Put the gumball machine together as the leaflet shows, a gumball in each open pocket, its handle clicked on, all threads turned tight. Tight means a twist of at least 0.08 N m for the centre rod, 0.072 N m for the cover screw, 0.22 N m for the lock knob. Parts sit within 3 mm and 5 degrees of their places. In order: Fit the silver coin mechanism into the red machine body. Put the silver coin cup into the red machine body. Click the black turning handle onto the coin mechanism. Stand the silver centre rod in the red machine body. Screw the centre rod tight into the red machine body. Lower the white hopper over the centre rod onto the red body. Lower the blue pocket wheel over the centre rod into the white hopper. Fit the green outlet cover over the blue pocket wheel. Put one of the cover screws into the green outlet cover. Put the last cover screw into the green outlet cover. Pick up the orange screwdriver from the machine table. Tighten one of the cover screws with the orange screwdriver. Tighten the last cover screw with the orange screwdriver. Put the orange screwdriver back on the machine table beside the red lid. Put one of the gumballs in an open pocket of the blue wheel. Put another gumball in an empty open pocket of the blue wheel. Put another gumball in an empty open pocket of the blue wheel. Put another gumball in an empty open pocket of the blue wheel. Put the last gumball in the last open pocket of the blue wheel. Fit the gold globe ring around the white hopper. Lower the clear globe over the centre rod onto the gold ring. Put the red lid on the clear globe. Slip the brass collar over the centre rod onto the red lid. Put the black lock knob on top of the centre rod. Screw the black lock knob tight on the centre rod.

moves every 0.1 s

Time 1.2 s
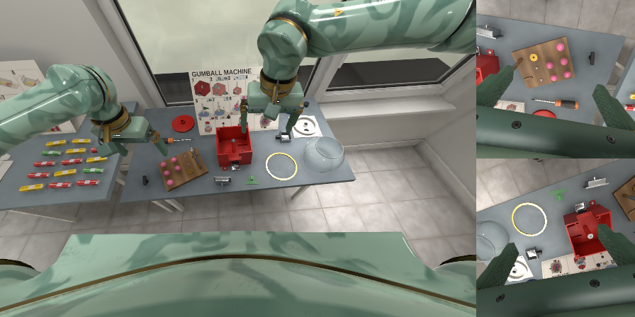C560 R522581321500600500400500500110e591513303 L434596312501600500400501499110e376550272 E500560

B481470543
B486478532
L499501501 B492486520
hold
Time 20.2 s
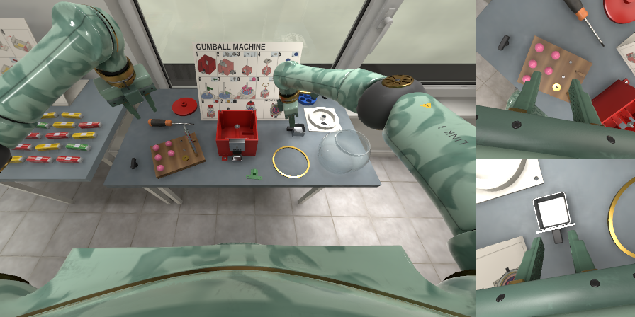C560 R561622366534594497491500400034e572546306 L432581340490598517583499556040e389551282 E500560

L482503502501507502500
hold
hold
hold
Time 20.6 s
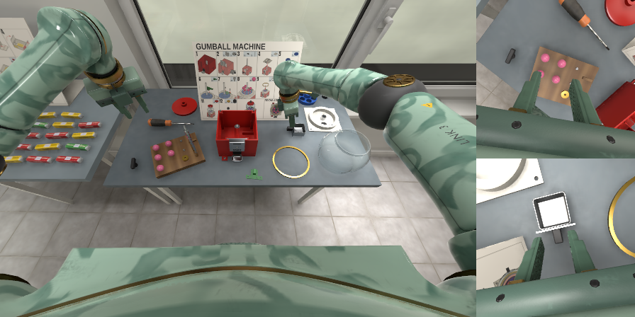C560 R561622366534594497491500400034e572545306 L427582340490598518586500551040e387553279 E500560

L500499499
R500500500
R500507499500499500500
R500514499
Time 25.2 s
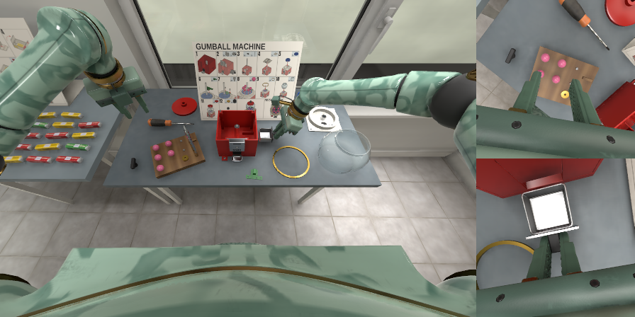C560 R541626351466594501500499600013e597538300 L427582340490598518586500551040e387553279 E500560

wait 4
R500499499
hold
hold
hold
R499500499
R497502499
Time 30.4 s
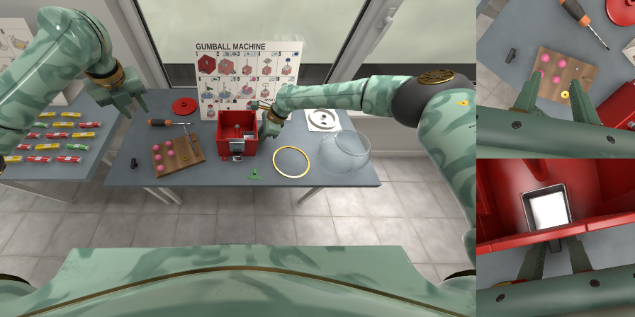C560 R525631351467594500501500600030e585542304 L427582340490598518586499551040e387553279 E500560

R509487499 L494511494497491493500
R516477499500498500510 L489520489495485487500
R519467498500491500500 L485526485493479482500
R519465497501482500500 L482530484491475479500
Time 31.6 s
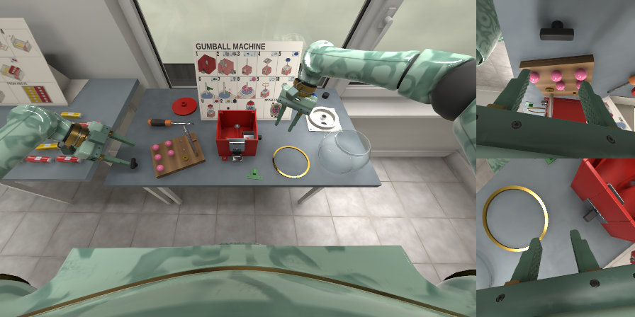C560 R545607346479594474410491542040e595535302 L407616324560579511493492599068e374563247 E500560

R517489494502461501500 L486520491493481484500
R517489494502460501500 L490514493495487489500
R517490495502461501500 L495507497498494495500
R517489496503461501500
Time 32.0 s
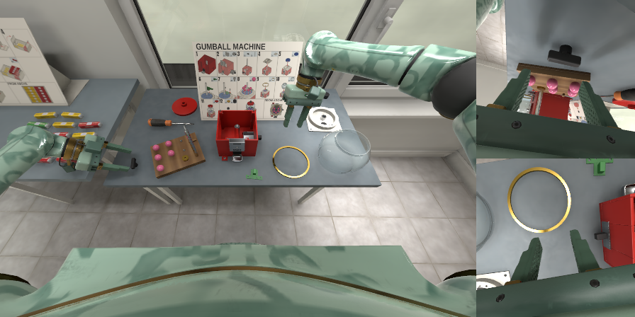C560 R552603344493595469401489487040e595534302 L403622322569571517477499597068e374565243 E500560

R517489496503461501500
R517489496503462501500
R516490496502462501500
R516490497502461501500
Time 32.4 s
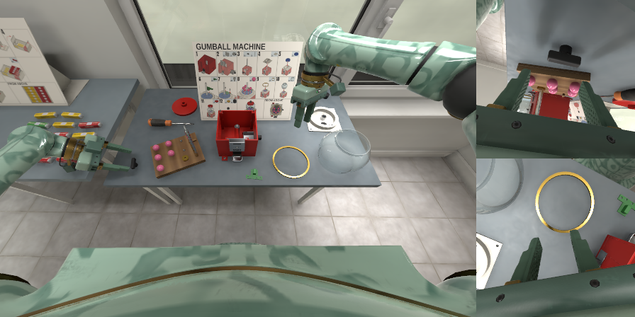C560 R559598343507596473424488436040e598533300 L403622322569571517477499597068e374565243 E500560

R516490497503462500500
R516489497503461501500
R516489497503462501500
R515490498502462501500
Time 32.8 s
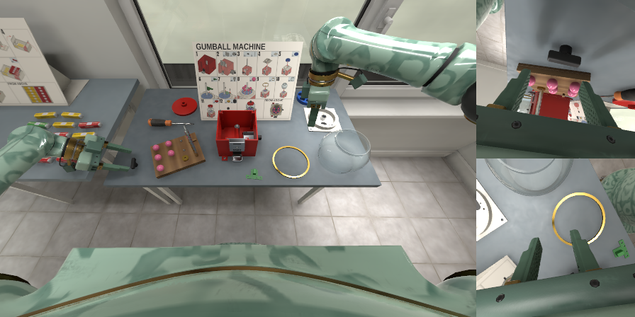C560 R565594342517597483463490408040e604533297 L403622322569571517477499597068e374565243 E500560

R514490498502462501500
R514490498502462501500
R515489498503461501500
R514490498503461501500
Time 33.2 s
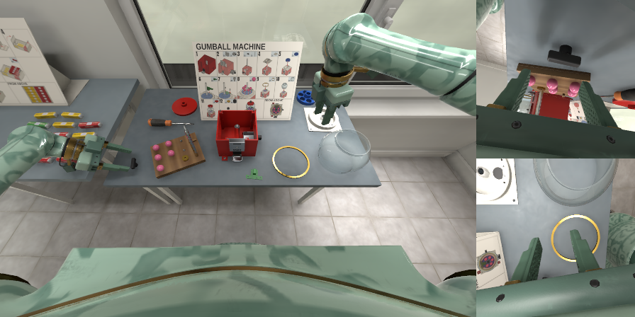C560 R572590341521598499525494403040e611535292 L403622322569571517477499597068e374565243 E500560

R513489498503461501500
R513490498503462501500
R513489498503462501500
R512490498502465501500
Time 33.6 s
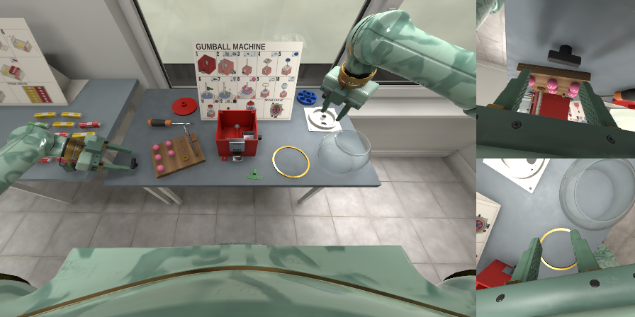C560 R577585341515598513571498430040e619539284 L403622322569571517477499597068e374565243 E500560

R509492499502471501500
R506495499501479501500
R503497499501489500500
hold
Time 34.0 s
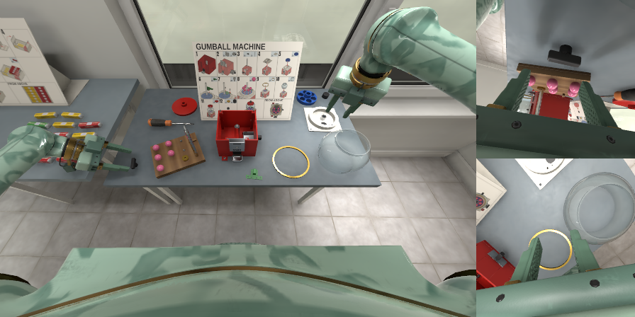C560 R579584340510598518587500450040e624540279 L403622322569571517477499597068e374565243 E500560

hold
L499509502
L498518504500501499500
L499522504
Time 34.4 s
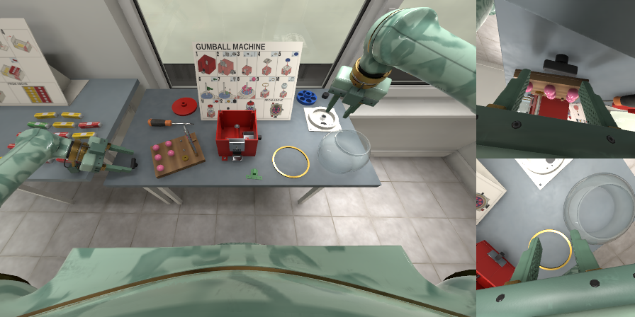C560 R579584340511598518587500450040e624540279 L402625323569570516477500597068e376568245 E500560

L499519502
L500516499
L501512499500501496460
L503509499501502493460
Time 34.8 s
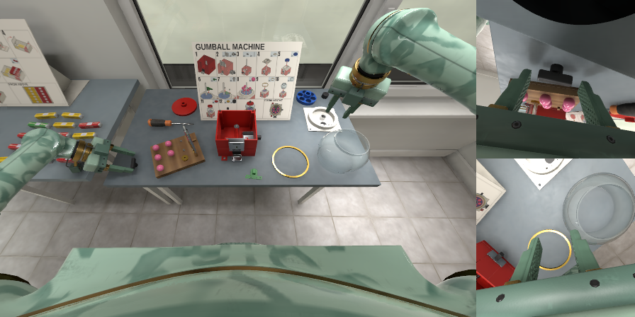C560 R579584341510598518587500450040e623540280 L401629324563576516476499597050e376569246 E500560

L503507499501502492460
L503505499502502491490
L503505499502502490490
L503505499501502491490
L503506499501502491500
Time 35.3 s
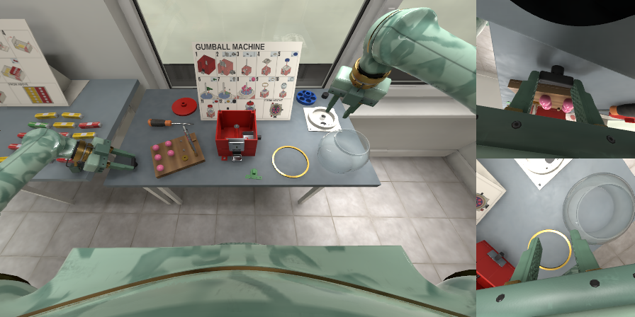C560 R579584341510598518587500450040e623540280 L401629324563576516476499597045e376569246 E500560

hold
hold
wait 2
L503505498502502491523
hold
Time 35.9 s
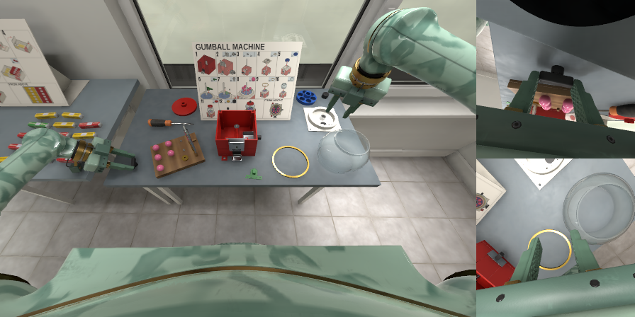C560 R579584341510598518587500450040e623540280 L401629324563576516476499597045e376569246 E500560

hold
hold
L503500499
L503490499
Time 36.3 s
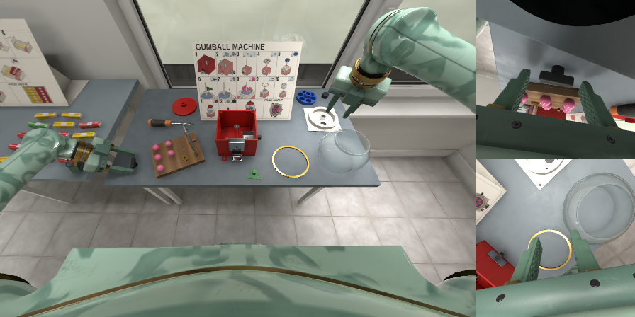C560 R579584340510598518587500450040e623540280 L401629324563576516476499597068e376569246 E500560

L503481499
L502475500
L502480500
L501490500
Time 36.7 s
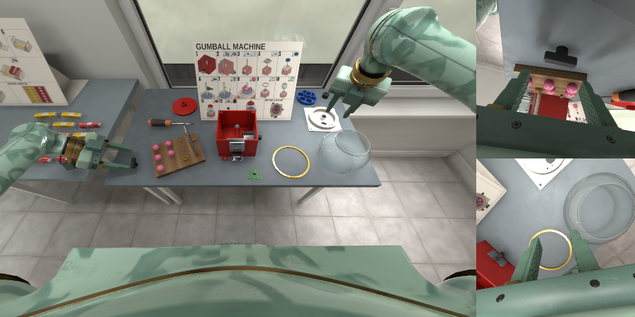C560 R579583340511598518587500450040e623540279 L402621324568571516477499597068e375566245 E500560

hold
hold
L501499499500500499500
hold
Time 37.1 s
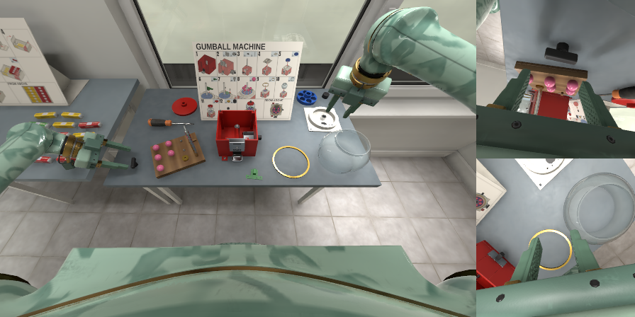C560 R579584340511598518587500450040e624540279 L402621324569571516478499597068e375566245 E500560

hold
L499502499498500509500
L499503499496500519500
L499503499494501528500
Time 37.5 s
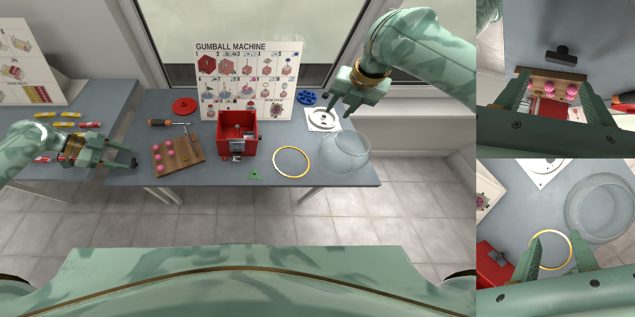C560 R579584340511598518587500450040e624540279 L402621323563576515478500597068e374563245 E500560

L498503499493501532500
L497503499493500534500
L497502499493500535500
L497500499492500535500
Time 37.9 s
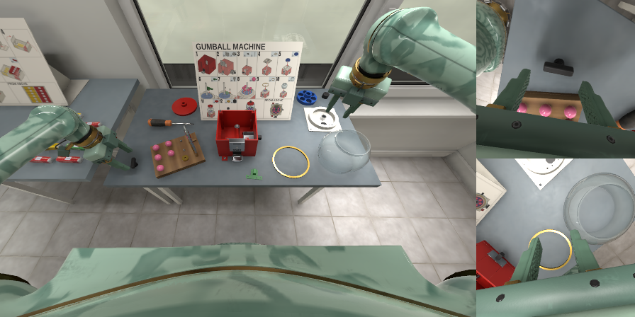C560 R579584340511598518587500450040e624540279 L401623323518598504478500598068e374561251 E500560

L497499500492500535500
L497498500493500535500
L498498500493500535500
L499497499492500536500
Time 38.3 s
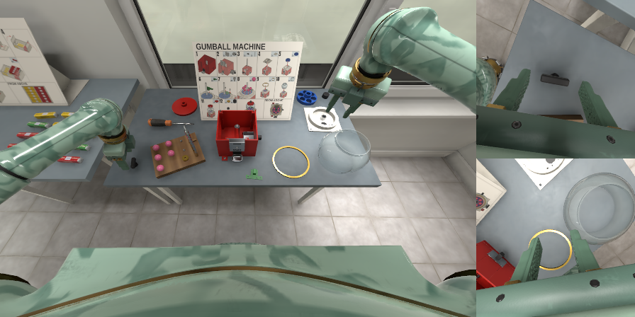C560 R579584340511598518587500450040e624540279 L400623323468595493477500597068e381564264 E500560

L500497500492500534500
L500497501493501529500e524494536
L500497500495501521500
L499497499497500512500
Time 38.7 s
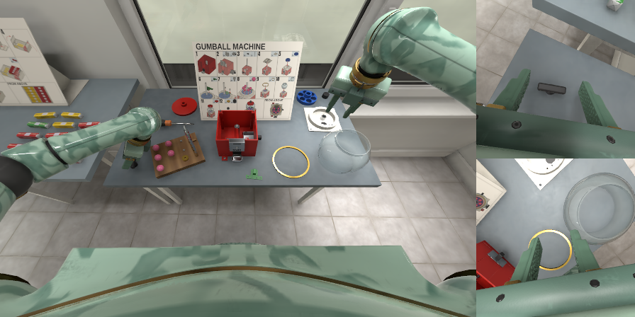C560 R579584340511598518587500450040e623540279 L400621323434573485478499598068e390563277 E500560

hold
hold
hold
L500511499500499500500e503502502
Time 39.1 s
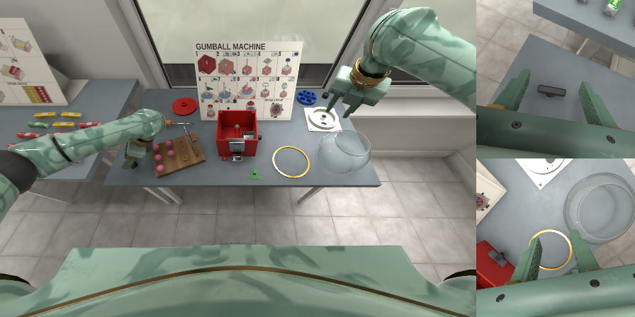C560 R579584340511598518587500450040e624540279 L400621323431571484478500597068e392562279 E500560

L500522499500498500500e507506503
L500526500e509510502
L500522500e507512499
L501513499500500499500
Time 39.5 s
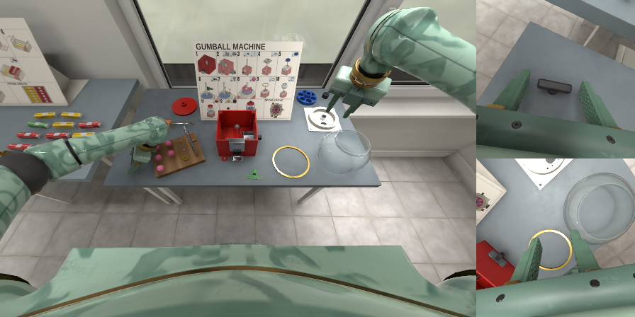C560 R579584340511598518587500450040e624540279 L400631323431570483476500597068e395566280 E500560

hold
hold
hold
hold
L500499500500500500460
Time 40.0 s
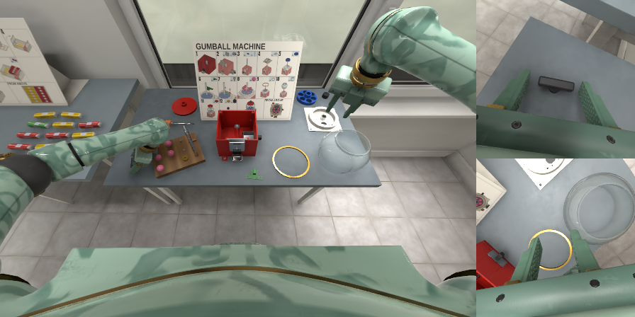C560 R579583340511598518587500450040e624540279 L400631323432571483476500597068e395567279 E500560

L500499500500500500460
L500499500500500500460
L500500499500500500490
L500500499500500500490
L500500499500500500490
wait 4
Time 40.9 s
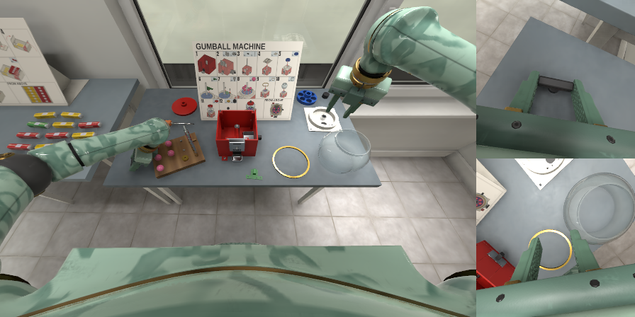C560 R579583340511598518587500450040e624540279 L400631323432571483476500597045e395567279 E500560

L500487500
L503475500502499499500e492480505
L517469497507494494500e489471506
L534470493513489489500
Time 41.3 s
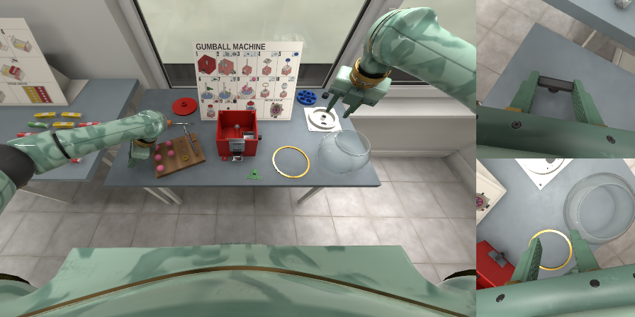C560 R579584340511598518587500450040e624540279 L403624322434574484473496596045e392560281 E500560

L548475491519484485500
L555480491522481482500
L560486491524480480500
L562491492525480479500
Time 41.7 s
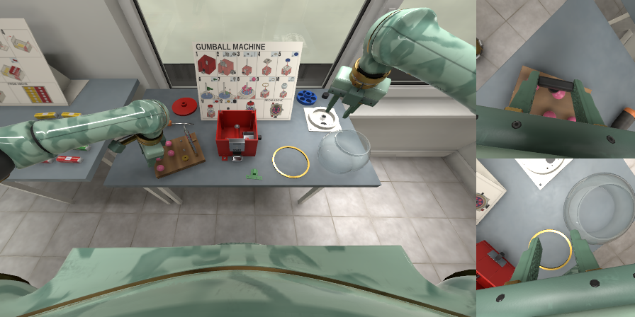C560 R579584340511598518587500450040e624540279 L427615319459591499444476579045e389554281 E500560

L564495493525480479500e503513498
L563497494525480479500e508521498
L564499496525481480500e514524501
L564499498524482480500e521525505
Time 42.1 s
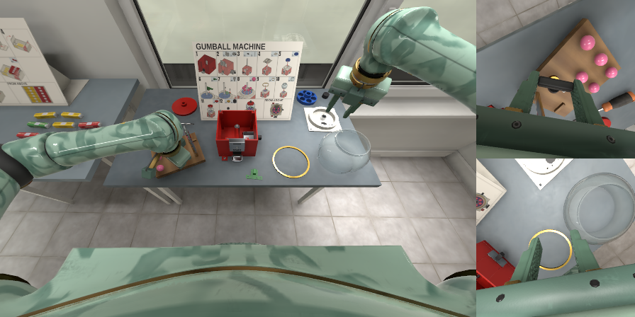C560 R579584340511598518587500450040e624540279 L450614317480596521421471554045e393561281 E500560

L564500500522483481500e528527508
L563500502521484482500
L563500504521485483500
L563500506521485484500
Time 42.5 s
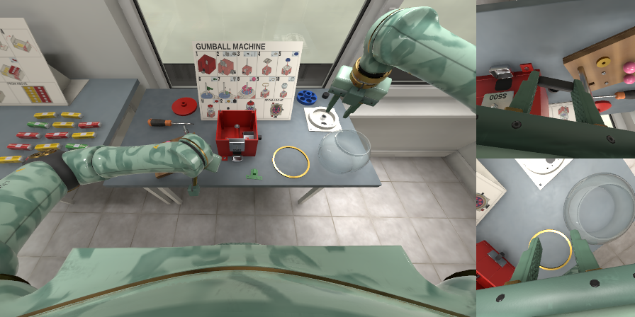C560 R579584340511598518587500450040e624540279 L478614318495587549404482523045e406572285 E500560

L561500507520485484500
L559500508519486484500
L547499506516489487500e542519498
L534498504512492491500e531511499
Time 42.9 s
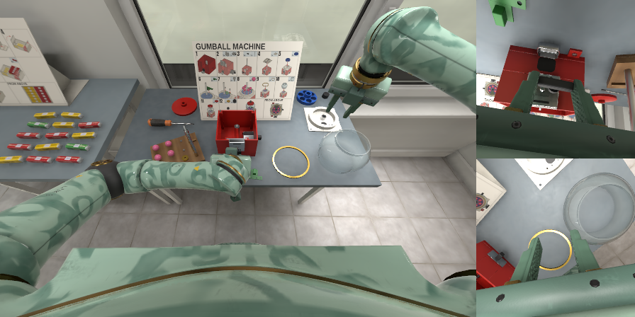C560 R579584340511598518587500450040e623540279 L499615321500573568400497502045e426583285 E500560

L519498502507496495500
hold
hold
hold
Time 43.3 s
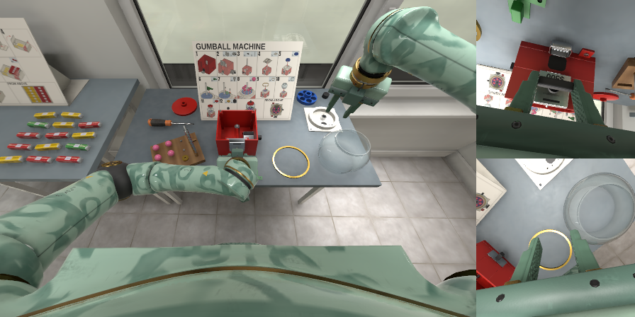C560 R579584340511598518587500450040e624540279 L503615322500571571400500500045e431584285 E500560

L500500501
L500500503
L499501505
L498500506
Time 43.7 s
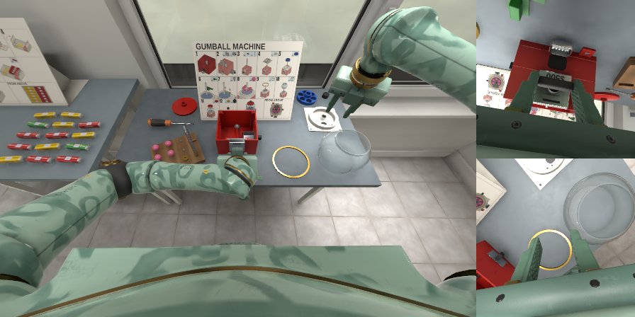C560 R579584340511598518587500450040e624540279 L502615323500571571400500500045e430583285 E500560

L499500506
L499500505
L500500505
L499500506
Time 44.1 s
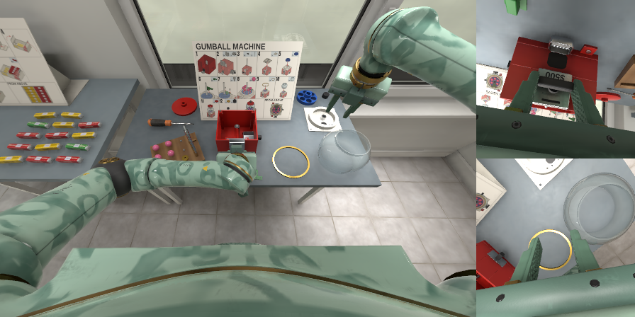C560 R579584340511598518587500450040e624540279 L502615326500571571400500500045e430582286 E500560

L500499506
L500500505499500499500
L500500505
L500500505500500500500
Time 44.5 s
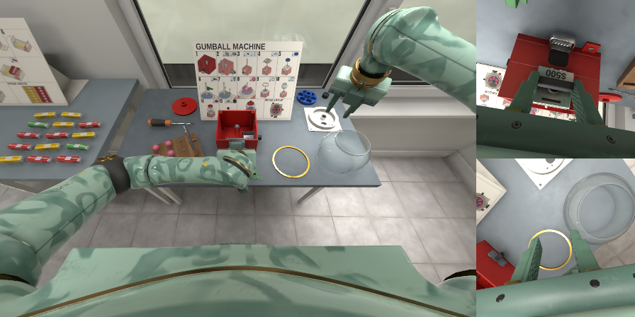C560 R579583340511598518587500450040e624540280 L502615328501571570400501500045e429581287 E500560

L500500506
L500500509
L500500511
L499500512
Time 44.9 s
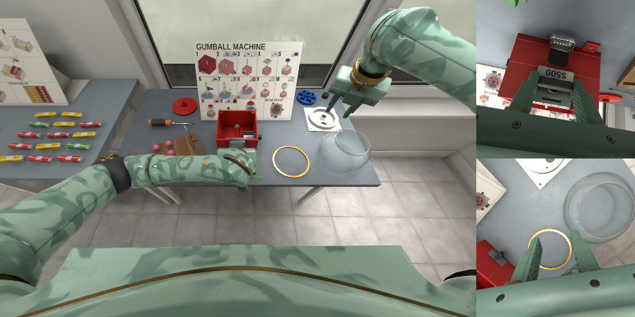C560 R579583341511598518587500450040e624540280 L502615329500572569400500500045e430581288 E500560

L500501501500500500500
hold
hold
hold
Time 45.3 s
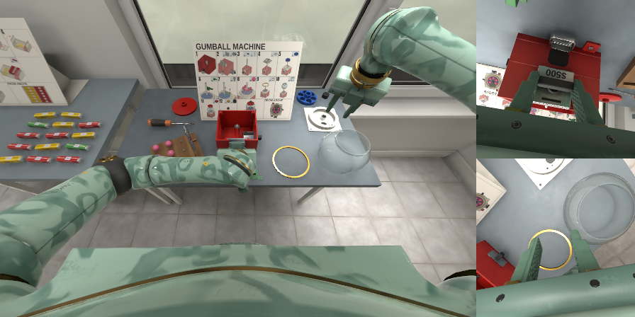C560 R579583340511598518587500450040e624540280 L502615328500572570400500500045e430582287 E500560

hold
hold
L500500500501500500500
L500500498
L500500497
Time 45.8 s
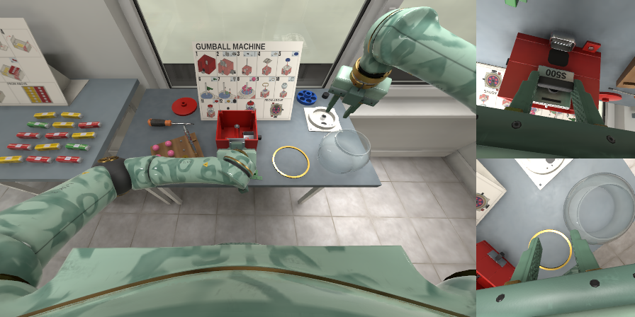C560 R579584340511598518587500450040e624540279 L502615328500571570400500500045e430582286 E500560

hold
hold
L500499499
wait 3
L500499499501500500515
hold
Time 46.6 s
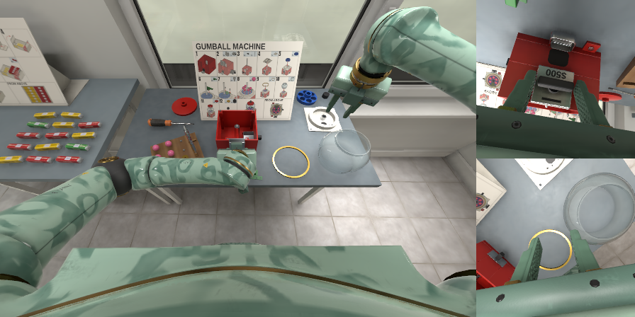C560 R579584340511598518587500450040e624540279 L502615328500571571400500500060e430582286 E500560

L500499499500500500500
hold
hold
hold
L499495489
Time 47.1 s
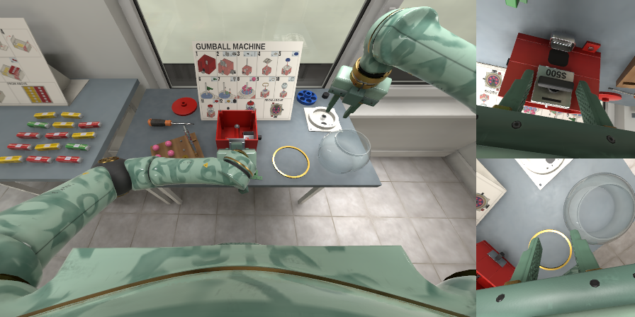C560 R579584340511598518587500450040e624540279 L502615328500571570400500500060e430582286 E500560

L499488480500500500480
L498475478499499500500e505511491
L495465483497498499500e508511491
L488466492493496499500e508512489
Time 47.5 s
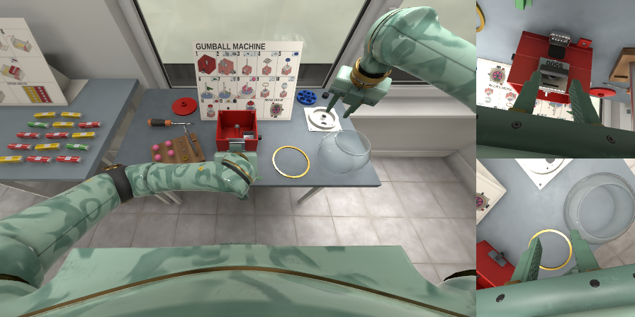C560 R579583340511598518587500450040e624540279 L501606320500572569400501499040e431586283 E500560

L482473499489494498500e510514486
L480478503487493498500e502499501
L474478505485492497500e479462532
L465475508480489497500e458431549
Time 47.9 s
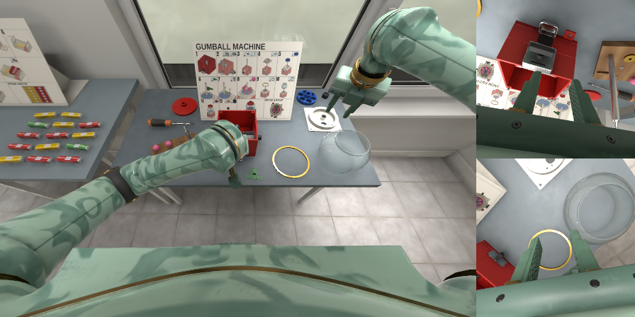C560 R579584340510598518587500450040e623540279 L493596320498584555401504490040e430583285 E500560

L456474510475487496500e450423539
L453473512473486496500e451429522
L454475514475487495500e455441508
L455480518477487495500e464457499
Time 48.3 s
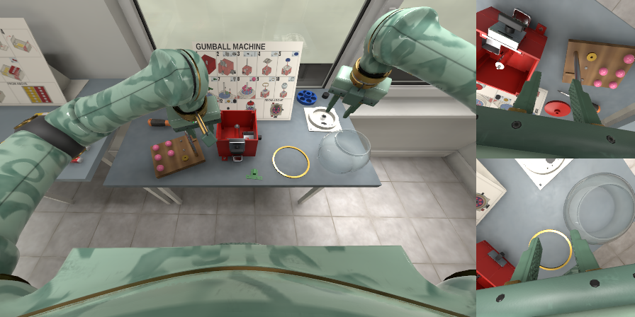C560 R579583340511598518587500450040e624540279 L475585325496597523404503471040e410555296 E500560

L461487519481490496500
L470492517486493497500
L481496511492496499500
L492498505497498500500
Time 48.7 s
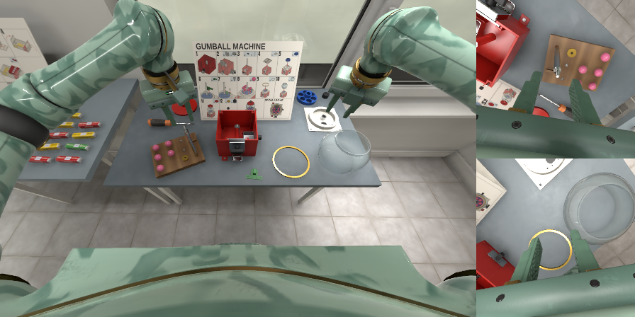C560 R579583340511598518587500450040e624540279 L462581332500600502408501461040e403548294 E500560

hold
L500500499
hold
L500505499
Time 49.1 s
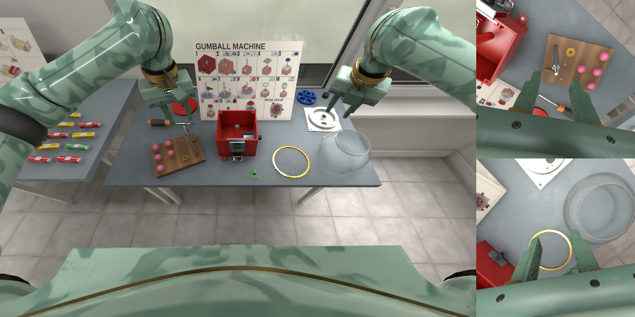C560 R579583340511598518587500450040e624540279 L462581332500600501408500460040e403548294 E500560

L500513498499499500500
L501520497
L501523498
L501522498500500499500e502521494
